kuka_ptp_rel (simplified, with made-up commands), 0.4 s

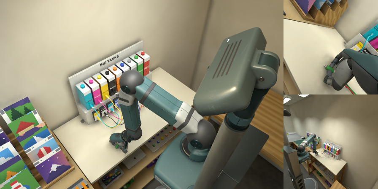R joints -15 60 127 -44 2, 460 121 -5, -1 2 -100, 98 22 0, 2, tips 18 32 106, 19 54 107, 6 44 63. Torso joints 788. Base. Camera -110 531 1197, 46 -50 -74, -73 -68 1

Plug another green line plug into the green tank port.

PTP_REL {A1 0.82, A2 0.93, A3 -0.63, A4 -1.38, A5 11.60}
GRIP(0.0)
